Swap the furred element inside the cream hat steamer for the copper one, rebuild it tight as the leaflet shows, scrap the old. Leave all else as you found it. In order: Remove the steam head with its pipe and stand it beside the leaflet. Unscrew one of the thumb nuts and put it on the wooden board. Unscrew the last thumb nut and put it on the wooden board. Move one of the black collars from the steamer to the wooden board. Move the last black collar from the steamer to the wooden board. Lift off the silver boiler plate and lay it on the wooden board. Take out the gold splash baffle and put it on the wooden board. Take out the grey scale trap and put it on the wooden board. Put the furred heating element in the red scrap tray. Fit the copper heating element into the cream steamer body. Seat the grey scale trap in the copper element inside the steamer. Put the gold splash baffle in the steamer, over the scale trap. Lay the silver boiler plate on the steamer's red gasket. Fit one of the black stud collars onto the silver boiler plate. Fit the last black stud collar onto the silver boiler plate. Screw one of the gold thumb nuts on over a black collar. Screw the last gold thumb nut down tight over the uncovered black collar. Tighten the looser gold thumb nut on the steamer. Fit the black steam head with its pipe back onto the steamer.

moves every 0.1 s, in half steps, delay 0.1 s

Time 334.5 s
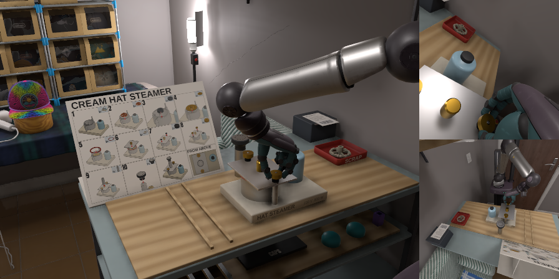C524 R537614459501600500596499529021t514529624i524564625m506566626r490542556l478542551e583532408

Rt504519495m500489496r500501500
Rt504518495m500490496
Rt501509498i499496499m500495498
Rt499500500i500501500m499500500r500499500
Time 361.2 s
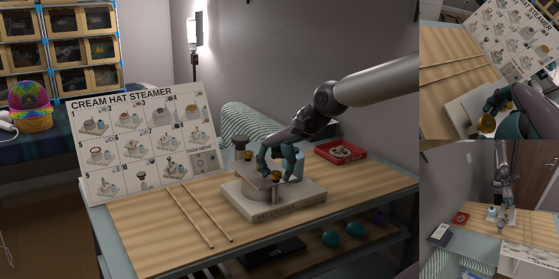C524 R537615458500600498421501561036t514522624i524573625m506573625r490541561l478540555e615522389

R500462500500486500500i500499500m500499500r500500502l500500502
R499452507500468500500r500500502
R496450515500450500500r500500502
R490458528501434502500r500500502l501500501
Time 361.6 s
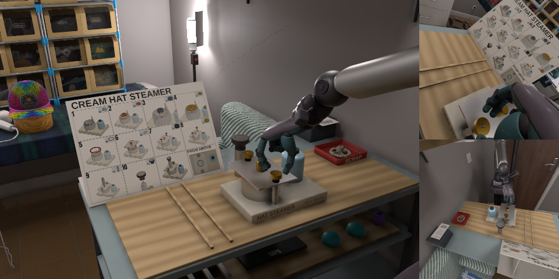C524 R537609459501600498414501551035t515522624i524571625m506572625r490541564l478540558e616522388

R482462538501428502500l501500501
R477470549501426502500
R474474557501426502500r500499501
R472482562501426502500
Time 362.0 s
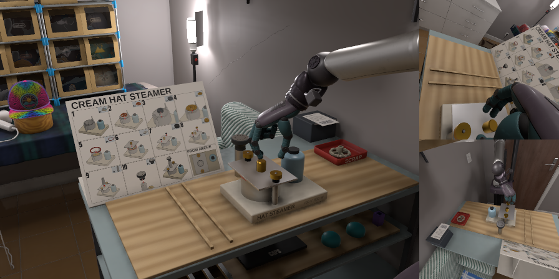C524 R534603466501600499401501512035t515522624i524571625m506572625r490541565l479539559e610522396

R472488566501426502500
R472494566500426500500
R474500566500426500500
R475508559498426501500
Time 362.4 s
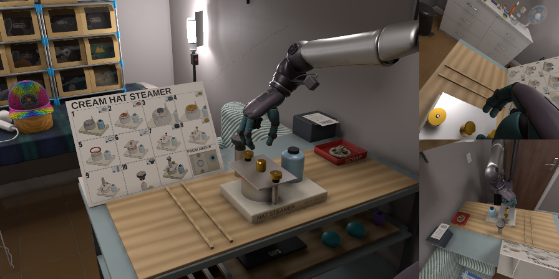C524 R528601477501600500405501468035t515522624i524571625m506572625r490540566l479540559e600528414

R478514555499428503500
R480522545499428503500
R485530537501428502500
R491538524500438500500
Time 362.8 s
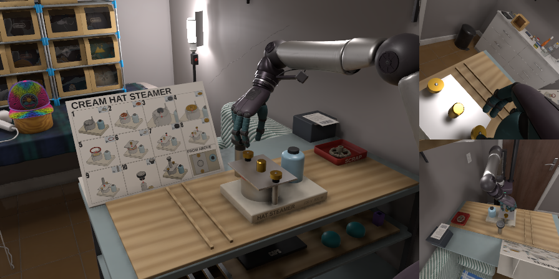C524 R524604486500600500428500431035t515522624i524571625m506572625r490540566l479540559e591540433

R497544512500452500500
R500546504500470500500
R503544501
R502532499
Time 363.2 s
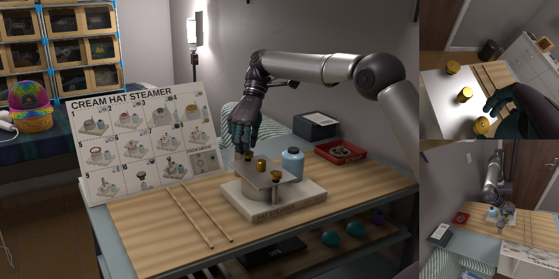C524 R523611489500600500449500414035t515522624i524571625m506572625r490540566l479540559e585551443

hold
hold
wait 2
Rt500504500i500495500m500495500
hold
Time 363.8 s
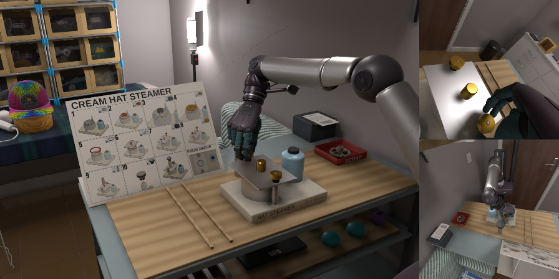C524 R523614489500600500450500414035t515522624i524571625m506572625r490540566l479540559e584552444

Ri500495500m500495500
Rt500503500i500495500m500495500
Rt500503500i500495500m500495500
Ri500499500m500499500
Rt500505499i499497499m500496498
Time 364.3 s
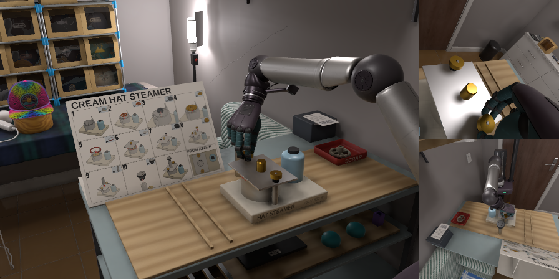C524 R523614489500600500450500414024t515526624i524565626m506566626r490540566l479540559e584552444

Rt501514497i499493498m500493497r500500497l500500498
Rt502521493i498488496m500488495
Rt502521493r500500497l501500497
R502498499500516500500t502521493i498487496m499487495r500500497
R502498499500554500500r500500497l501501498e521458467
R502498499500590500500r500500497l500500498
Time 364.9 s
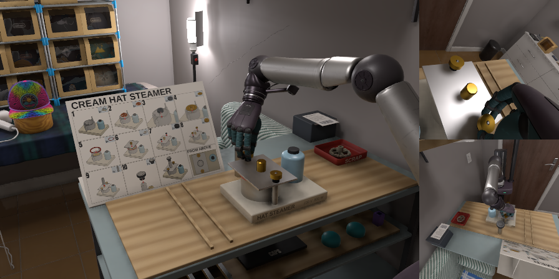C524 R523614489500600500448500415021t515528624i524564625m506565625r490540563l479540556e585552443

R502498499500614500500t502521493r500500497l500500498
R503498501500624500500
R503498501503626501500i498489497r500501497l500501498
R504498500503626501500
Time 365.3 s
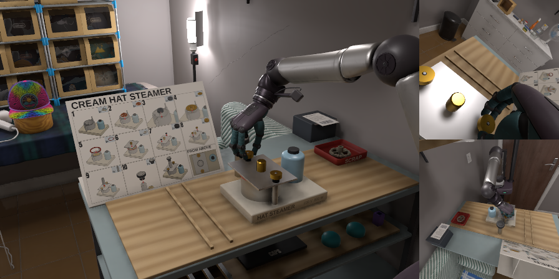C524 R523614489501600499409500458021t514528624i524563625m506564625r490540559l479540554e591539432

R504498500503626501500
R505498502503624501500t504522493r500501499l500501499
R505498502503616501500e481476404
R505500502502608499500
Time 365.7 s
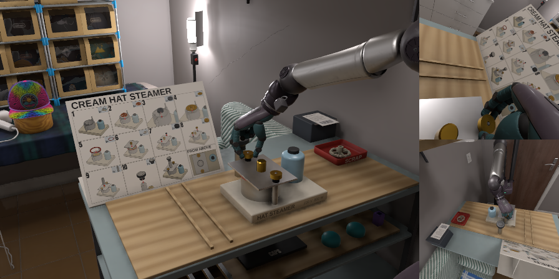C524 R523614488501600499405501531021t513528624i524563626m506565626r490541557l478541552e594530415

R504500500502604499500r500501499l500500499
R504500500502602499500
R504500500502596499500
R504498500501586497500r499502499
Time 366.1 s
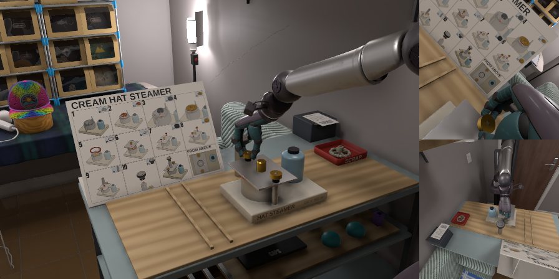C524 R523614489500600499441501581021t513528624i524563626m506565626r490542556l478542551e586529400

R504498500501576497500
R504498500501570497500e413548444
R506498499501568497500
R506498499501566497500
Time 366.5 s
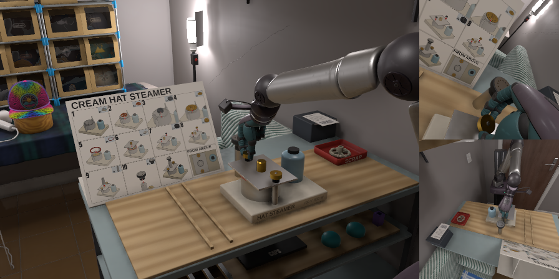C524 R523614489499600499484500599021t513528624i524563626m506565626r490543555l478542551e573534389

R506498499501560497500t506522493
R506498499501548497500
R506498499498536496500
R506498498498528496500
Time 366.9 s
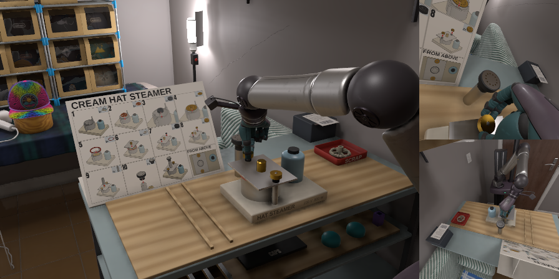C524 R523614489499600501519500598021t513528624i524562626m506565626r490543555l478542551e561543384

R506498498499524498500
R506498498499522498500t508522493
R506498498499522498500
R506498498499522498500
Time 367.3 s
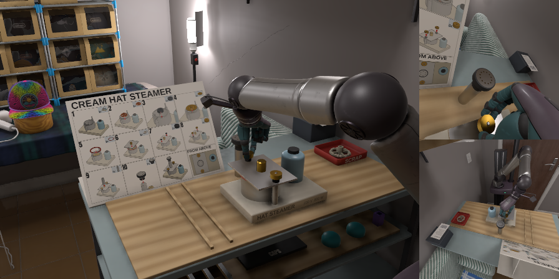C524 R522614489499600501533500594021t513528624i524562626m506565626r490543555l478542551e557546384

R506498498499524498500
R506500498499524498500
R506500498499524498500
R506498498497522499500
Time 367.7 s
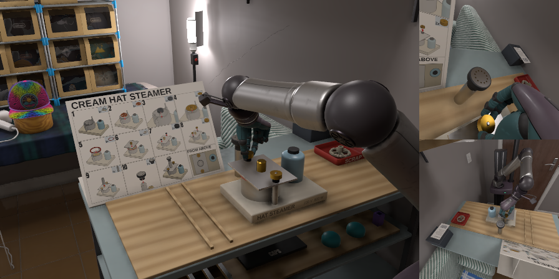C524 R523614489499600501545500589021t514528624i524562626m506565626r490543555l478542551e554550384

R506498498497528499500
R506498498497542499500
R506500498498550496500
R506500498498544496500
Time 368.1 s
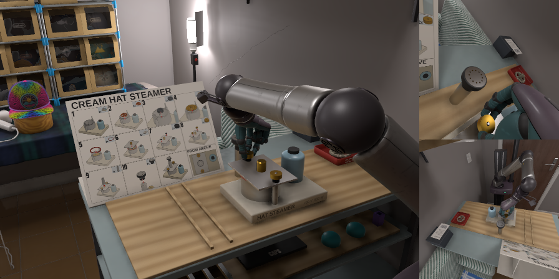C524 R523614489499600501559500581021t514528624i524562625m506565626r490543555l478542551e551553386

R504498498500490500500
hold
Rt509523493
hold
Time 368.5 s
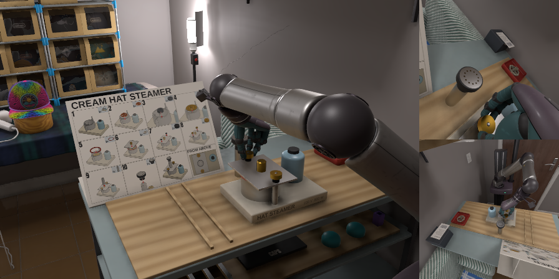C524 R523614489499600501564500577020t515528624i524562626m506565626r490543555l478542551e550554387

hold
Rt503515496i499493498m500492497
Rt501503499i500498499m500498499
R502498499500500500500t500498500i500501500m500501500
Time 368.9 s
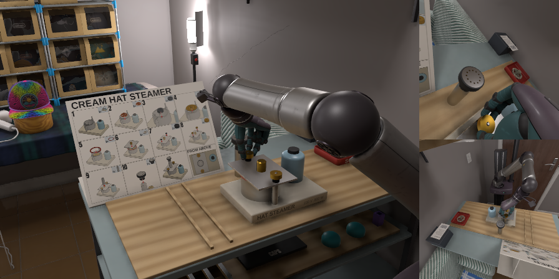C524 R523614489499600501562500579021t516528624i524562626m506564626r490543555l478542551e550554387

Rt500496500i500504500m500503500
Rt500494500i500509500m500506500r500499501l500500501
Rt500482500i501522499m500519499r500498504l500499504
Rt500478500i499525499m500524499l500499503
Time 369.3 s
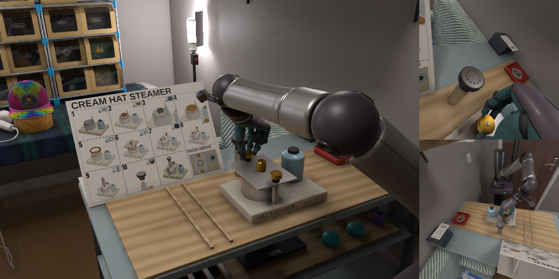C524 R523614489499600501562500579032t516522624i524569626m506569626r490543556l478541551e550554387

Rt500483500i499519500r500498506l501498505
Ri499508500m500509500r500499504l501500503
Rm500502500l500500503
Rr500500502l500500502
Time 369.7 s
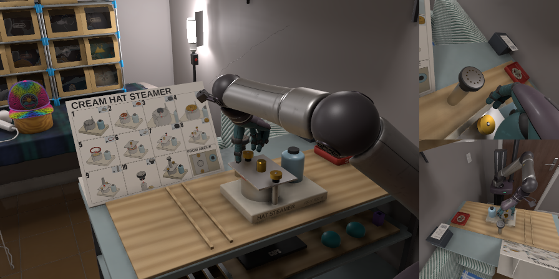C524 R523614489499600501562500579073t515503624i524591625m506591625r490541563l478540557e550554387

Rr500500502
R504498498r500500502l501500501
R504496498r500500502l501500501
R504490498500498500500
R503470501500492500500
R502452506500480500500l500499501
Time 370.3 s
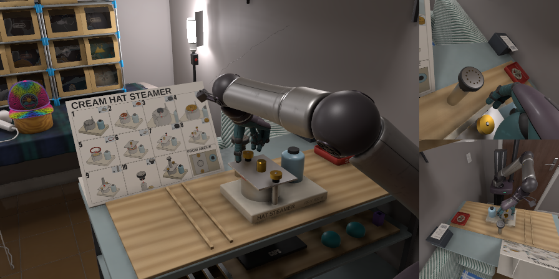C524 R523614489499600501561500579073t515503624i524590625m506591625r490540565l479540559e550554387

R500444515500460500500
R497446528500444500500
R495456544500434500500
R493466555500430500500
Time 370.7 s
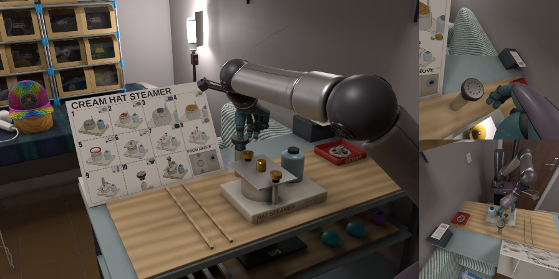C524 R522605492499600500541500591073t515503624i524590625m506591625r490540566l478539560e556548387

R492480562500428500500
R490490563500428500500
R489500561500428500500
R491510556501430502500
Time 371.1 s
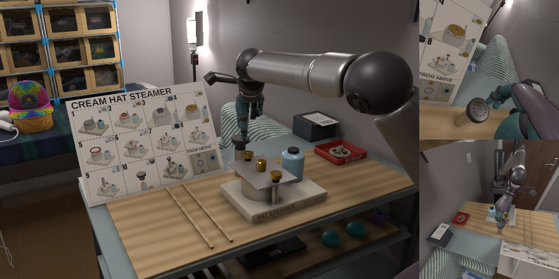C524 R520602504501600499494501600073t515503624i524590625m506591625r490540566l478539560e566540399

R495520544501430502500
R497522529503438501500
R499514513503458501500
R500506504
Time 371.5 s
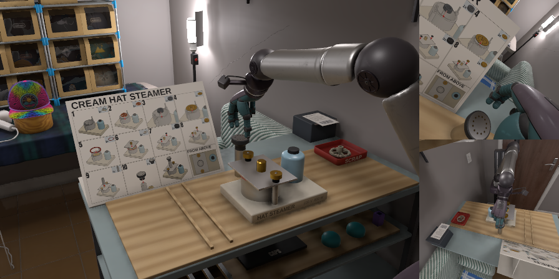C524 R519605510501600500461501592073t515503624i524590625m506591625r490540566l478539560e572538408

hold
hold
hold
R504514500
R504528500
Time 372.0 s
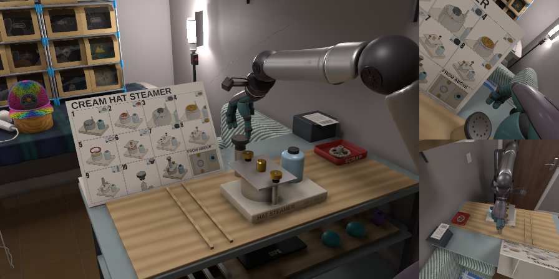C524 R519606510501600500456500590073t515503624i524590625m506591625r490540566l478539560e574537410

R504538498
R502536499
R502524499
hold
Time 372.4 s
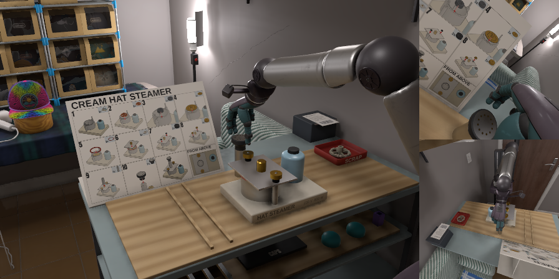C524 R519611510500600500456500590073t515503624i524590625m506591625r490540566l478539560e573538410

hold
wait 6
R504498500t500505500i500495500m500495500
R506498499
Rt500505500i500495500m500495500
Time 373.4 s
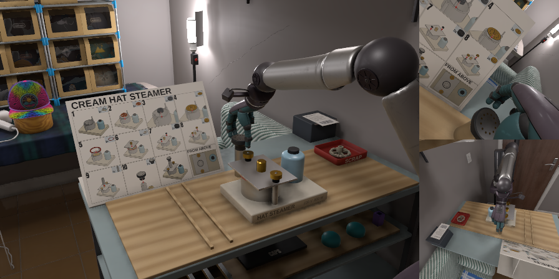C524 R519613511501600500456500590072t515503624i524590625m506590625r490540566l478539560e573538411

Rt499505500i500495500m500495500
Rt499505500i500495500m500495500
Ri500495500m500495500
Rt500504500i500495500m500495500
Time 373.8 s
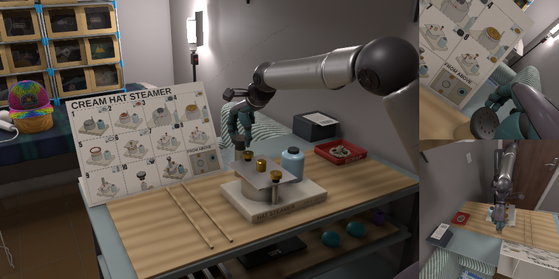C524 R519613511500600500456500590058t515510624i523583625m506583625r490540566l478539560e573538411

Rt500504500i500495500m501495500
Rt500504500i500495500m501495500
Rt500504500i501500500m500495500
Ri500499500m500499500
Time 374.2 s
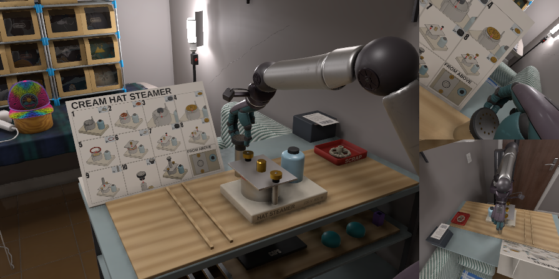C524 R519613511500600500456500590050t515513624i524578625m507578625r490540566l478539560e573538411

Rt501512499i499495500m500496499r500500498l501501498
Rt502520497i499490499m500492498r500500497
Rt502521496i499489498m499490497l501501497
Rt502522496i499487498m499488497r500500497
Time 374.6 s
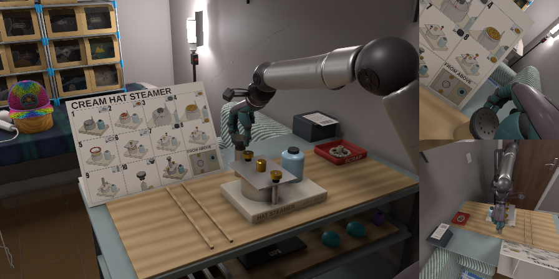C524 R519613511500600500456500590047t515515624i524578626m507577625r490540564l479540558e573538411

Rt501522496i499486498m500487497r500500497l501500498
R502494499m500488497l500500498
R502488499i499487498r500500497l500500498
R504476498
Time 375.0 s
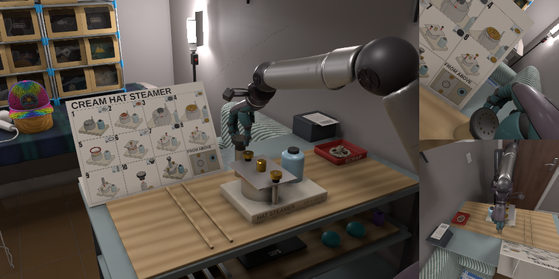C524 R519612510501600500456500590046t515515625i524576626m506576625r490540561l479540555e573538411

R504458498r500501497l500501498e503496492
R505434496e506492489
R505412491e512488486
R508394483r500501498l500501498e523482482
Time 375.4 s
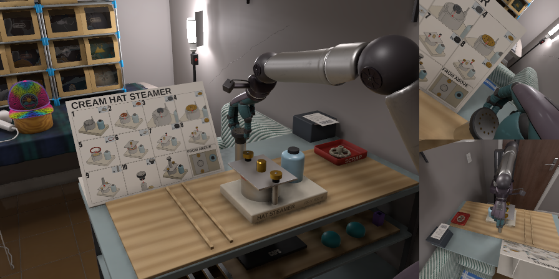C524 R519605510501600500456500590046t515515625i524576626m506576625r490541558l478541553e574537409

R512384471e528478475
R516384456e535472465
R520388441r500501499e540470457
R527400425
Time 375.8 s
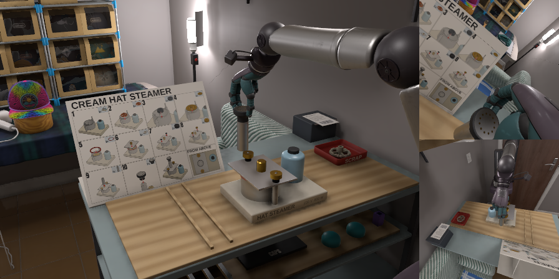C524 R521586505500600500456500590046t515515625i524576626m506576625r490542556l478542551e579533405

R532416412
R536440397
R539462392
R535490398
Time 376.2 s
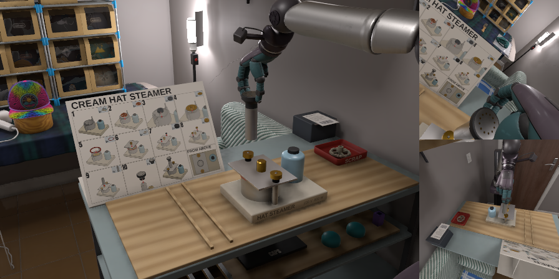C524 R526573489500600501456500590046t515515625i524576626m506576625r490543556l478542551e589527395

R530512413
R522530439
R514534461
R509524481
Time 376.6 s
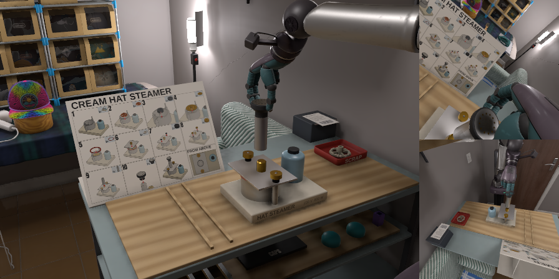C524 R530575476500600501457500590046t515515625i524576626m506576625r490543556l478542551e604523387

hold
hold
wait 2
R503500501498500501500
R503504501
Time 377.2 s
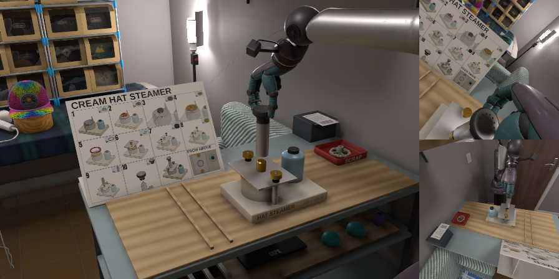C524 R530577474500600500456500590046t515515625i524576626m506576625r490543556l478542551e607522387

R503510501
R503512501498500501500
R503512501t503523495i498487497
R502512499
